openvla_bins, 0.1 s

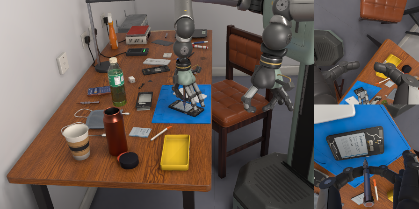R 116 -17 1430, 7 87 49, 68 31 -66, 5, tips 0 -13 129, 23 81 144, 0 10 131, -23 81 144. L 310 21 1030, -9 90 42, -92 9 -37, 26, tips 0 23 129, 23 -102 129, 0 -21 131, -23 -102 129. Base. Camera 770, -8 -87 -49

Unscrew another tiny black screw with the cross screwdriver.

127 128 128 132 168 151 0 128 128 128 128 128 128 128 128 128 128 128 128 128 128 128 128 128 128 54 128 128 128 128 128 128 128 128 128 128 128 128 128 128 128
